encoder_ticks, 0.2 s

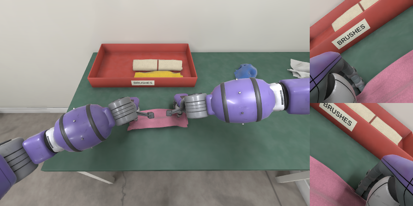R joints 95 39 -114 108 23 -59 95, 476 -104 16, 0 0 -100, 100 7 0, 22, tips 14 27 124, 21 64 126, 4 64 126, -12 64 122. L joints 54 34 -65 110 10 -80 70, 458 85 16, -1 0 -100, -100 -7 1, 21, tips 14 -28 124, 21 -64 126, 4 -64 125, -13 -64 122. Torso joints 469. Base. Head 0 54. Camera 140 0 548, 59 0 -81, 0 -100 0
3132,2487,749,3278,2309,1373,3134,22,14,27,124,21,64,126,4,64,126,-12,64,122,2663,2433,1314,3304,2158,1137,2844,21,14,-28,124,21,-64,126,4,-64,125,-13,-64,122,469,0,0,2048,2049,2663

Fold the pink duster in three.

3127,2489,748,3280,2300,1371,3138,12,15,32,125,21,58,126,4,58,126,-12,58,122,2658,2435,1312,3306,2151,1139,2847,12,15,-33,124,21,-58,126,4,-59,125,-13,-58,122,469,0,0,2048,2047,2663
